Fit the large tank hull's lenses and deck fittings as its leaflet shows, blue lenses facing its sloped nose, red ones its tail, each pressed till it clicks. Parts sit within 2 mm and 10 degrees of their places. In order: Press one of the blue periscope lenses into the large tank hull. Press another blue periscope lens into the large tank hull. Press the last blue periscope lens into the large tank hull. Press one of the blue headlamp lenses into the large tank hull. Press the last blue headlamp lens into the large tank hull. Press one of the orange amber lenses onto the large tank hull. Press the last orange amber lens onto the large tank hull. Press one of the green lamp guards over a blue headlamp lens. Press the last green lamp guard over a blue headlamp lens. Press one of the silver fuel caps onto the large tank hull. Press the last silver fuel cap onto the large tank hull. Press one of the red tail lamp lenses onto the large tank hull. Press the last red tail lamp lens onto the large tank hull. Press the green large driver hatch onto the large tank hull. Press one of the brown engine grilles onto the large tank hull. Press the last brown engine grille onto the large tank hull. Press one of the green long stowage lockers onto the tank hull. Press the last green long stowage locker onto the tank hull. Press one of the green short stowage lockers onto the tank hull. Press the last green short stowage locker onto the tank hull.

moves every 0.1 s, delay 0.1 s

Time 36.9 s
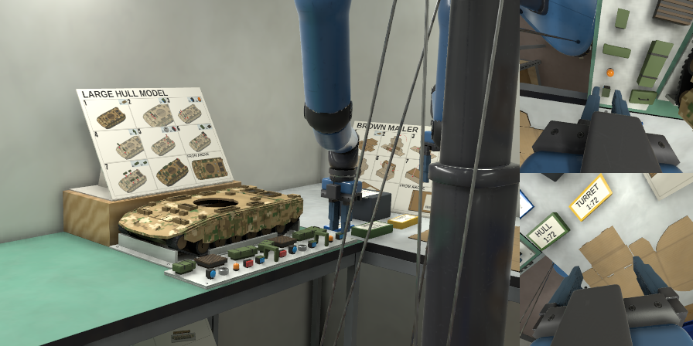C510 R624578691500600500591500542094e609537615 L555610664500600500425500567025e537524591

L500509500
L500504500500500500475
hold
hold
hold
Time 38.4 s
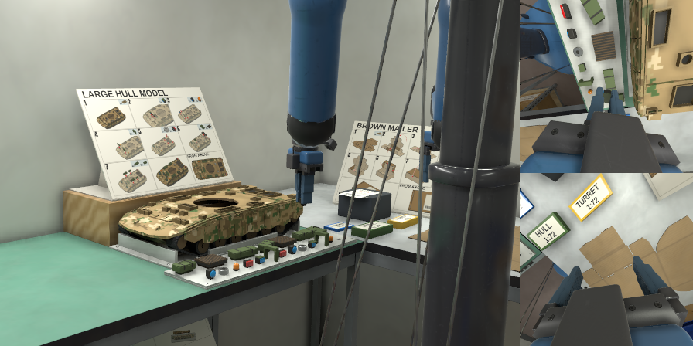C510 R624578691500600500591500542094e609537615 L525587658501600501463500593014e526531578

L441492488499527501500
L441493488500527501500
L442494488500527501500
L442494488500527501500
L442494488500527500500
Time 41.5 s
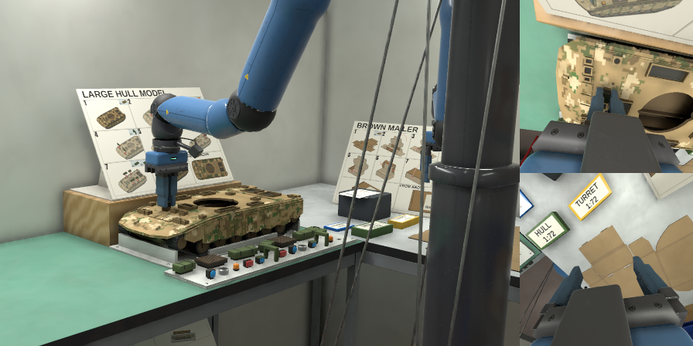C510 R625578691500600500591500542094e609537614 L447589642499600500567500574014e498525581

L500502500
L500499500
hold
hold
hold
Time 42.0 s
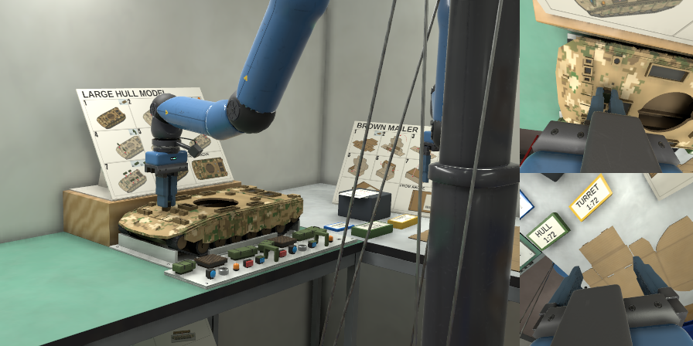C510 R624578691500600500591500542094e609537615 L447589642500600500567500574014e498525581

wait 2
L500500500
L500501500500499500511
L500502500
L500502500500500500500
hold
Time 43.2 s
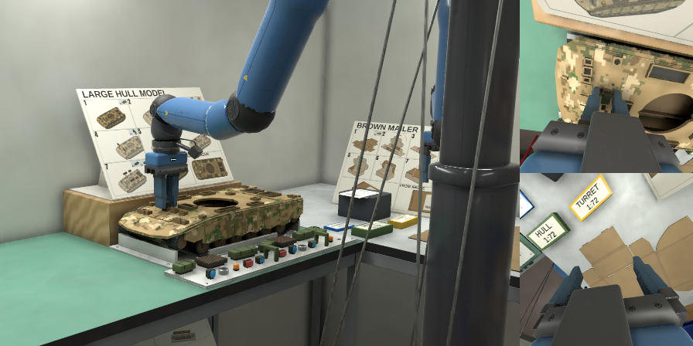C510 R624578691500600500591500542094e609537615 L447590642500600500566500575025e498525581

L500489500
L503478500
L517480500500497500500
L534487500500492500500
L546495501500484500500
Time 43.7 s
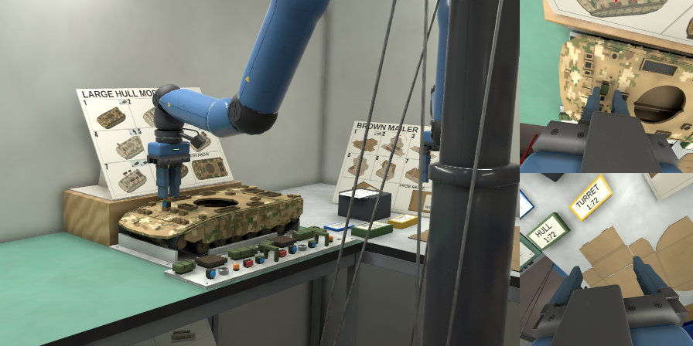C510 R624578691500600500591500542094e609537615 L450583642500600500565500576025e500526580

L553502501500476500500
L554506500500471499500
L553508500500469499500
L552510501500469499500
L552511501500469499500
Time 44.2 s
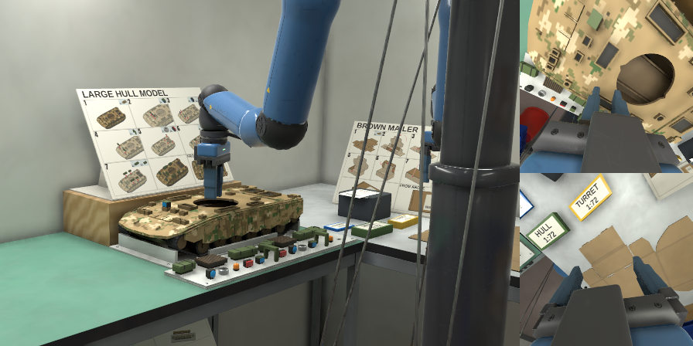C510 R624578691500600500591500542094e609537615 L478584642499600500525500597025e514532571

L552511500500468499500
L552511500500468500500
L552511501500468500500
L552513501500469499500
L551515501501470499500
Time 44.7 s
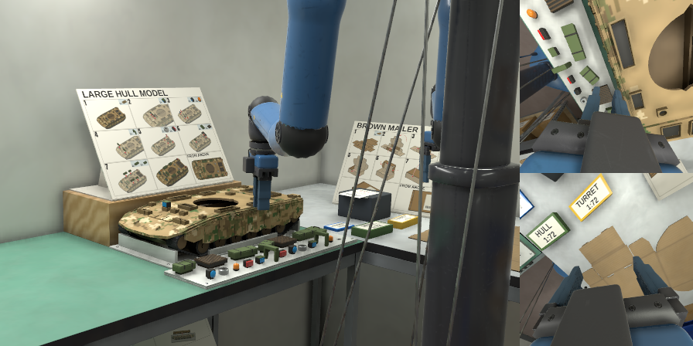C510 R624578691500600500591500542094e609537615 L510591643499600500459500591025e525535564

L550516501501471499500
L545517501500478499500
L537518500500486499500
L524517501500493499500
L513514501
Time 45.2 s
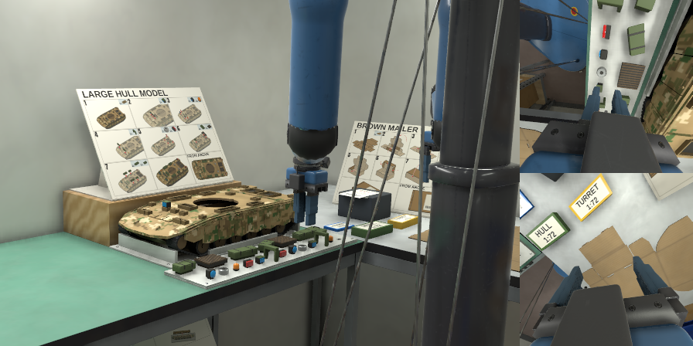C510 R624578691500600500591500542094e609537615 L534600643500600500426500567025e528535564

L505507501501500500500
hold
hold
hold
hold
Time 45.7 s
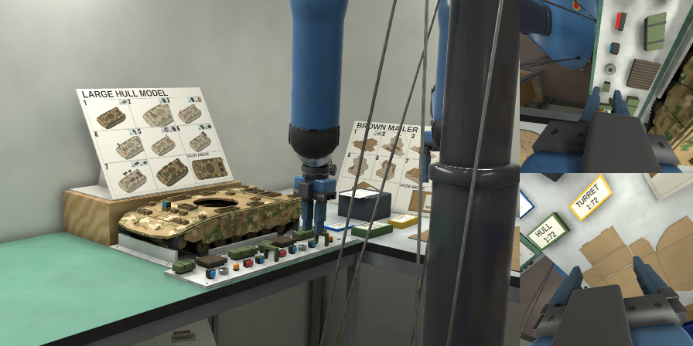C510 R624578691500600500591500542094e609537615 L536603643500600500426500567025e529535564

L500510500
L499520500
L499519499
L500514500
L500509500
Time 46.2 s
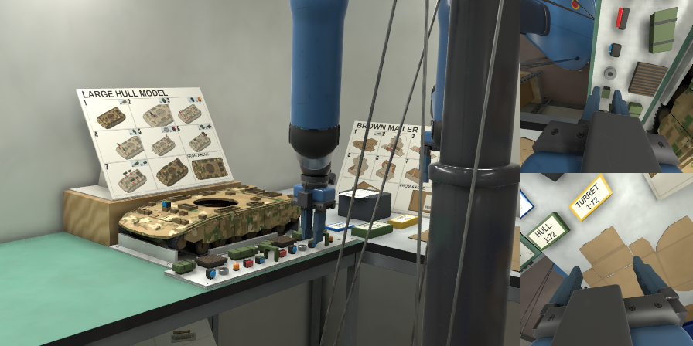C510 R624578691500600500591500542094e609537615 L536610643500600500426500567025e529535565

L500504500500500500475
L500501500
hold
hold
hold
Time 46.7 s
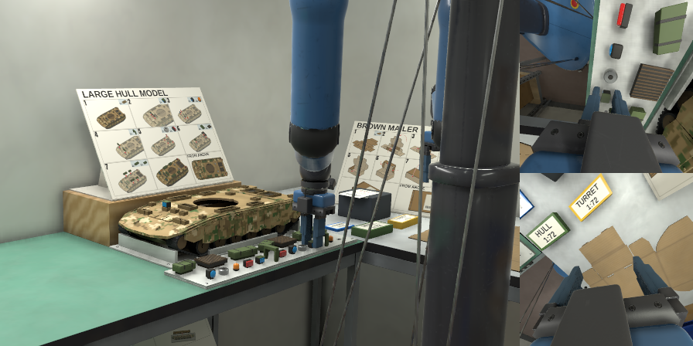C510 R624578691500600500591500542094e609537615 L536612643500600500426500567014e529535566

hold
L500498500
L499486499
L495473499500502500500
L482464498500510500500
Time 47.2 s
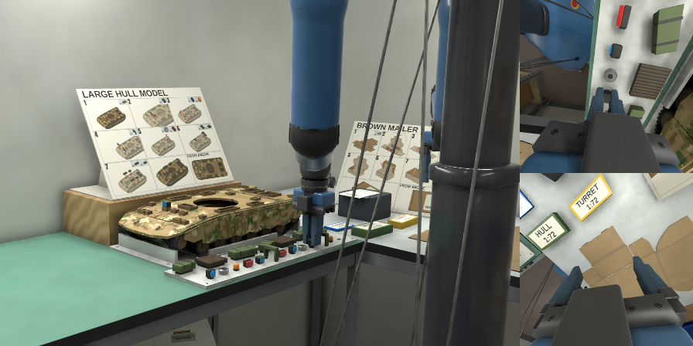C510 R624578691500600500591500542094e609537615 L535608643500600501426500567014e528535564

L468460497499518500500
L457466497499525500500
L450474496499531500500
L446480496500533501500
L445484496500534501500
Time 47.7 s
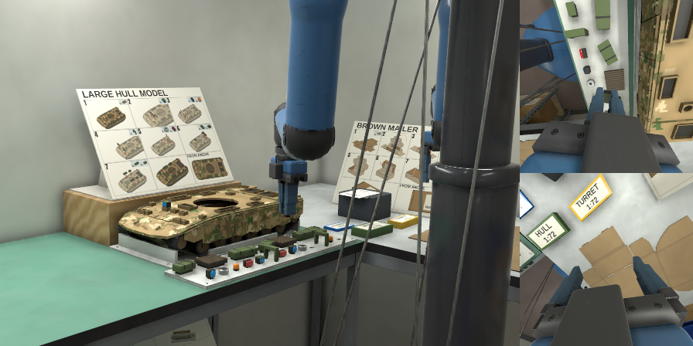C510 R624578691500600500591500542094e609537615 L514590641501600500462500592014e524535562

L444487496499534501500
L444489496499534501500
L444491495500534501500
L443492496500534500500
L442494496500533500500
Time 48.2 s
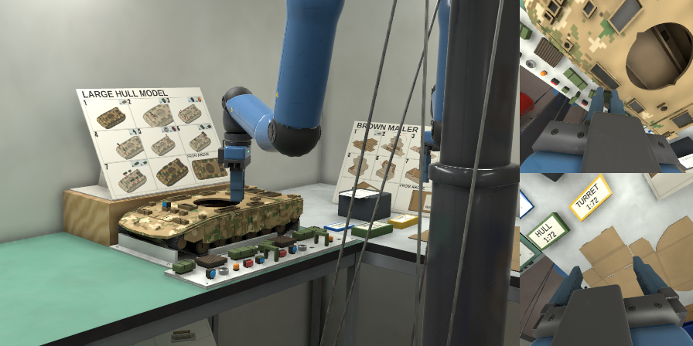C510 R624578691500600500591500542094e609537615 L487584639500600500519500598014e518534567

L442495496500531501500
L447499496500525501500
L454503496500517501500
L468507497500508501500
L483509499500503501500
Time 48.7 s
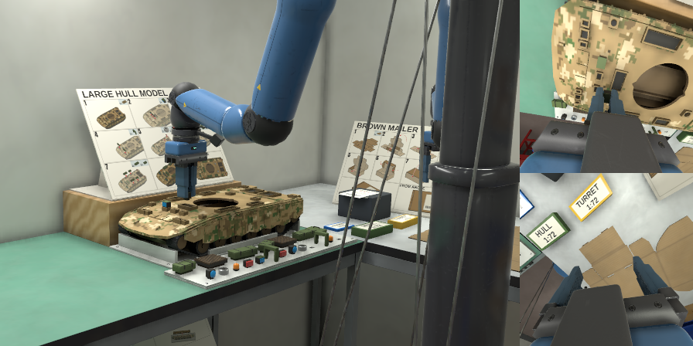C510 R624578691500600500591500542094e609537615 L455583637501600500565499576014e504529575

L493506500
hold
hold
hold
hold
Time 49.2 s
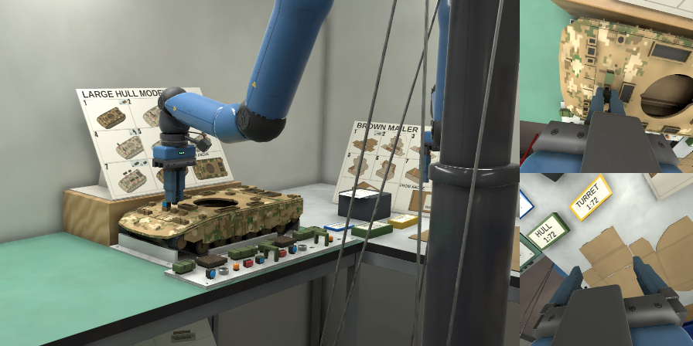C510 R624578691500600500591500542094e609537615 L452585637500600500567500575014e503529575

L501504499
L501508499
L500508500
L500508500
L500510500
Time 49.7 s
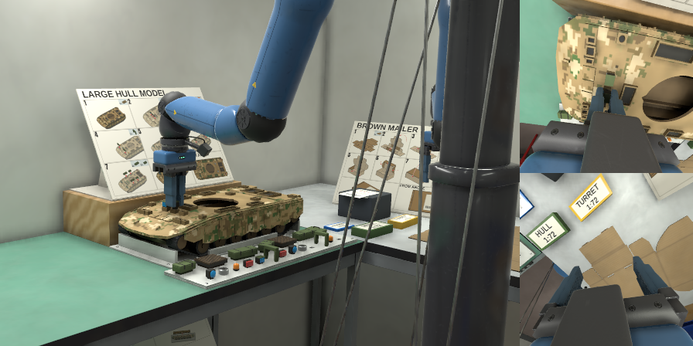C510 R624578691500600500591500542094e609537615 L453589637500600500567500575014e503529575

L500512500
L500511500
hold
hold
hold
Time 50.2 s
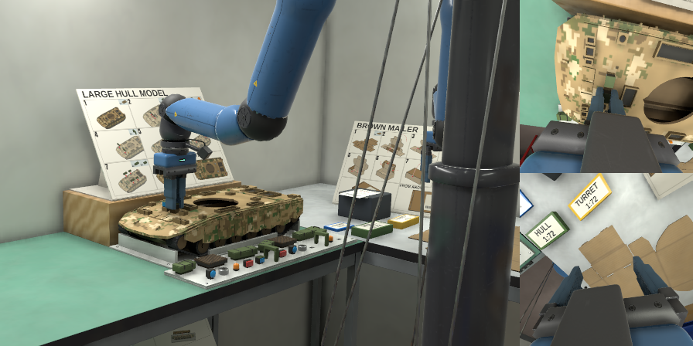C510 R625578691500600500591500542094e609536614 L452589637500600500567500575014e503528576

hold
hold
L500508500
L500505500
L500502500
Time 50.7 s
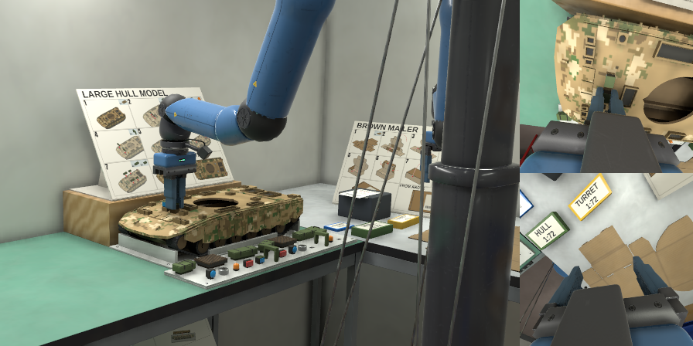C510 R625578691500600500591500542094e609537614 L453589637500600500567500575014e503529576

L500500500
L500499500
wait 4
L500500500
L500502500500500500511
hold
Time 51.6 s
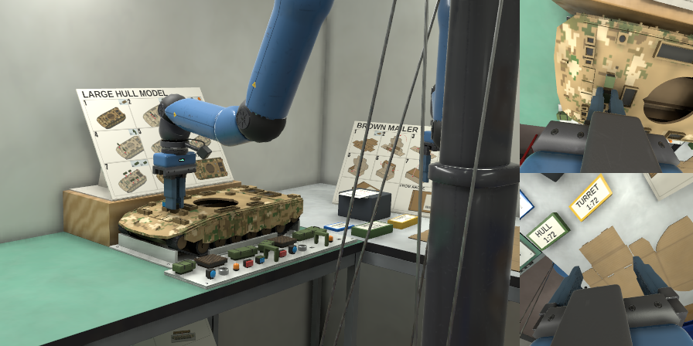C510 R624578691500600500591500542094e609537615 L452589637500600500567500575014e503529575

hold
hold
hold
hold
hold
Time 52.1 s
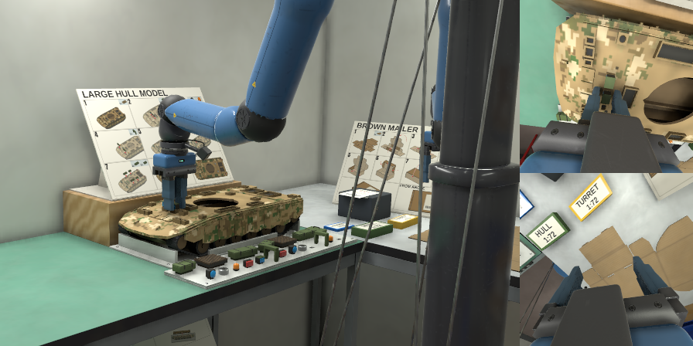C510 R624578691500600500591500542094e609537615 L452590637500600500567500575025e503529575

hold
hold
L501488499
L503478498500499500500
L515481492500493500500
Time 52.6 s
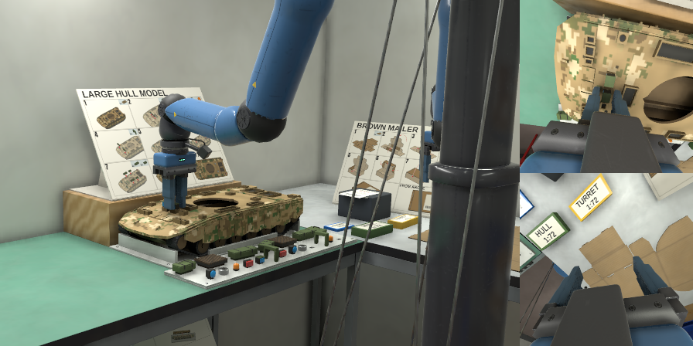C510 R624578691500600500591500542094e609537615 L453586637500600500566500575025e504529575

L529489484500486500500
L535497480500477500500
L536504480499470500500
L534509481499468500500
L533510482500468499500
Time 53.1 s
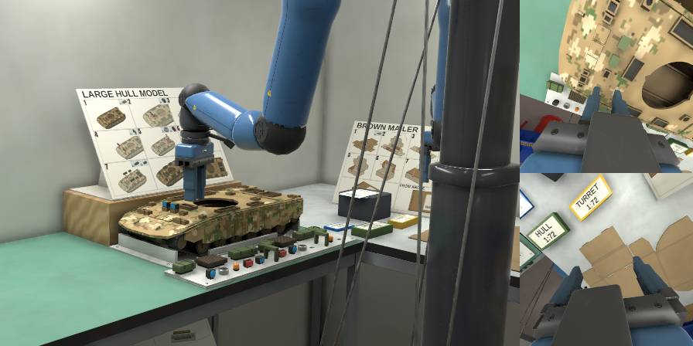C510 R624578691500600500591500542094e609537615 L469584628499600500532500595025e517535562

L532511482500468499500
L532512482500467500500
L532512482500467500500
L532512482500468499500
L531514482501468500500
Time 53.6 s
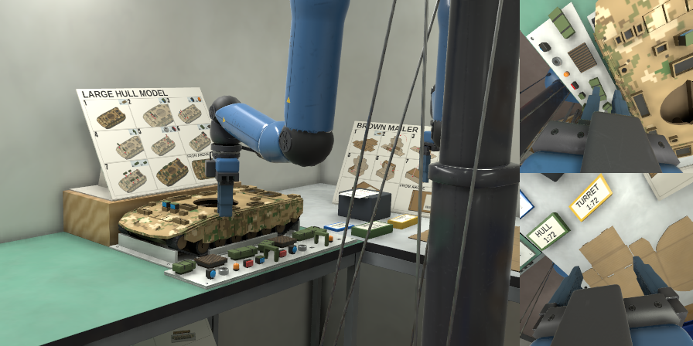C510 R624578691500600500591500542094e609537615 L485589619500600500476500597025e525537550

L531516483500468500500
L530518483500472499500
L527521485500478499500
L519519489500487500500
L510515495500495500500
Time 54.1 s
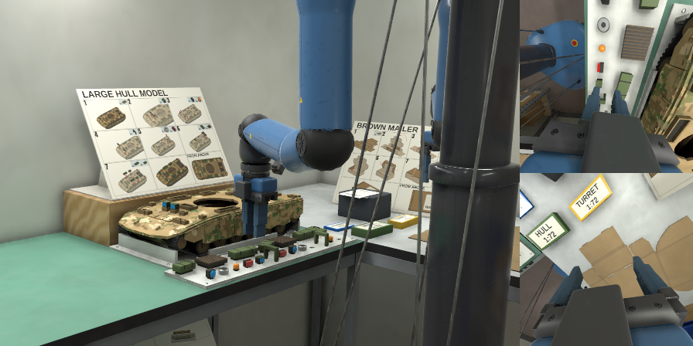C510 R624578691500600500591500542094e609537615 L502599609500600500429500570025e532536535

L504508498
hold
L500500500
hold
L500502500
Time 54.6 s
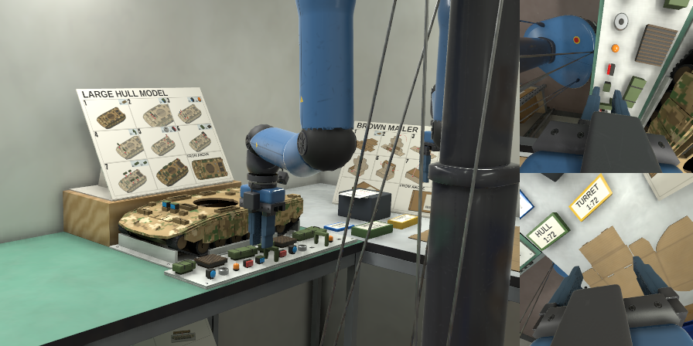C510 R624578691500600500591500542094e609537615 L505603608500600500426500567025e532535533

L499510500501499500500
L499518500
L499519500
L499515500
L500509500
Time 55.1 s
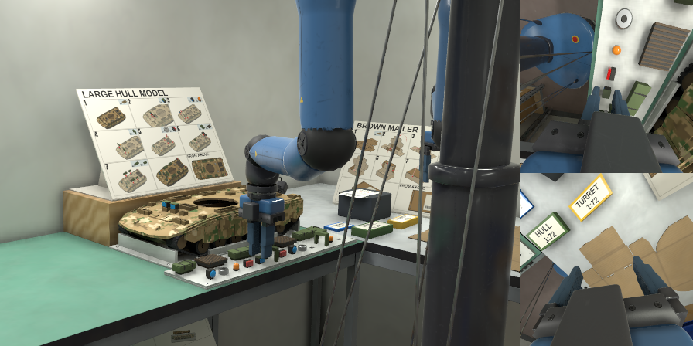C510 R624578691500600500591500542094e609537615 L504610608500600500425500566025e532536534

L501504500500500500475
hold
hold
hold
L499498500
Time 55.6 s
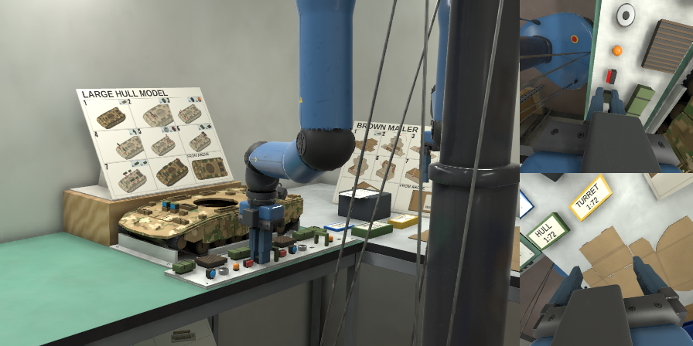C510 R624578691500600500591500542094e609537615 L505612608500600500425500566014e532536535

L498488500500501500500
L496477502500503500500
L487471507500512500500
L477469512500522500500
L473473514499528500500
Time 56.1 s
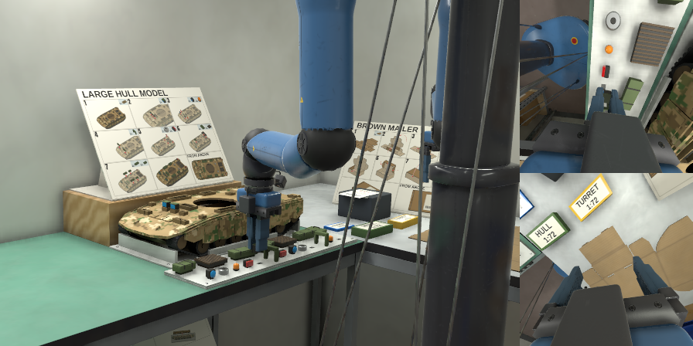C510 R624578691500600500591500542094e609537615 L500602610500600501435500576014e531536538

L473479514499530501500
L473483514500531501500
L473484514500531500500
L473484514500531500500
L473484514500531500500
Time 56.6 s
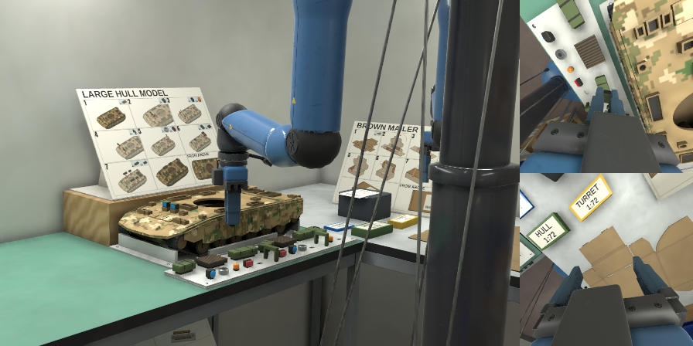C510 R624578691500600500591500542094e609537615 L487592617500600500482500598014e526537548

L472485514500531500500
L471487515500530501500
L471488515500530501500
L471489515500530500500
L470494516500526500500
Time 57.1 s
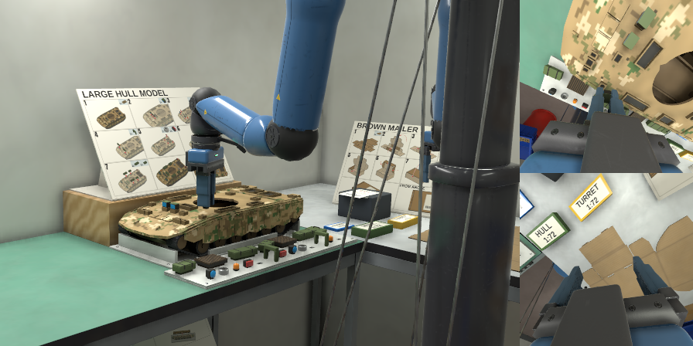C510 R624578691500600500591500542094e609537615 L469583626501600500545500589014e515534563

L471500515500520501500
L480506510500511501500
L491510505500504501500
hold
L500501500500501500500
